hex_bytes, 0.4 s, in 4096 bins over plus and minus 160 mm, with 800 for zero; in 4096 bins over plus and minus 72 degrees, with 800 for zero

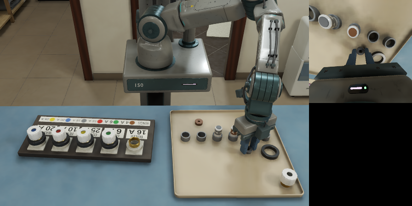R 274 688 620, 0 100 -1, 91 0 41, 25. Base. Camera 710, -1 64 77, 100 1 0

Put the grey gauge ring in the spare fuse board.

8037ED6968008037F2FFF800800800
